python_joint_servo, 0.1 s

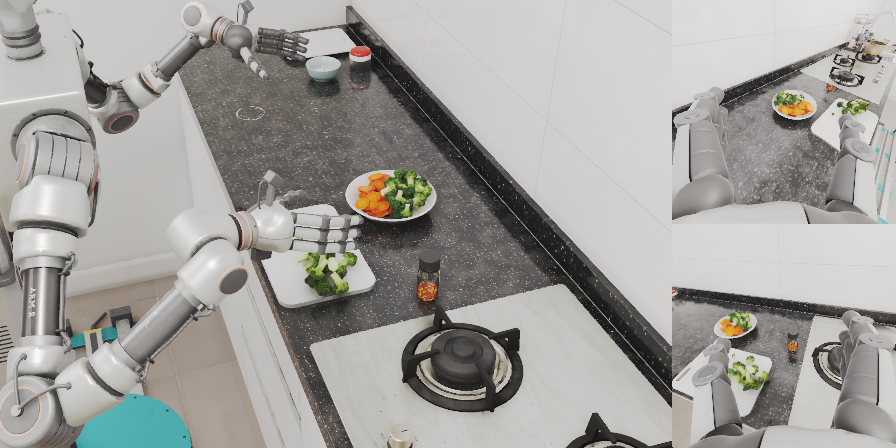R joints -27 48 46 135 -104 46 -99, 466 -388 1147, 92 31 -23, 33 -94 4, 126, tips 0 -74 145, 23 72 147, 0 72 147, -23 72 147. L joints 18 34 6 115 -98 65 -121, 568 222 1135, 64 -73 -24, -76 -66 -1, 126, tips 0 76 145, 23 -74 147, 0 -74 147, -23 -74 147. Torso joints 725. Base. Camera 137 -1444 1934, 25 77 -59, 95 -32 -1
right.servo_j([-0.467, 0.846, 0.801, 2.357, -1.812, 0.802, -1.726])
right.gripper.move(0.126)
right.move_thumb(0.000, -0.074, 0.145)
right.move_index(0.023, 0.072, 0.147)
right.move_middle(0.000, 0.072, 0.147)
right.move_ring(-0.023, 0.072, 0.147)
left.servo_j([0.307, 0.588, 0.109, 2.002, -1.717, 1.129, -2.114])
left.gripper.move(0.126)
left.move_thumb(0.000, 0.076, 0.145)
left.move_index(0.023, -0.074, 0.147)
left.move_middle(0.000, -0.074, 0.147)
left.move_ring(-0.023, -0.074, 0.147)
torso.move(0.725)
base.move(0.000, 0.000, 0.000)

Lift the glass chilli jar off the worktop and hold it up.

right.servo_j([-0.428, 0.850, 0.695, 2.320, -1.906, 0.764, -1.684])
right.gripper.move(0.109)
right.move_thumb(0.000, -0.063, 0.145)
right.move_index(0.023, 0.061, 0.147)
right.move_middle(0.000, 0.061, 0.147)
right.move_ring(-0.023, 0.061, 0.147)
left.servo_j([0.312, 0.587, 0.104, 2.004, -1.723, 1.130, -2.108])
base.move(0.000, 0.001, 0.000)
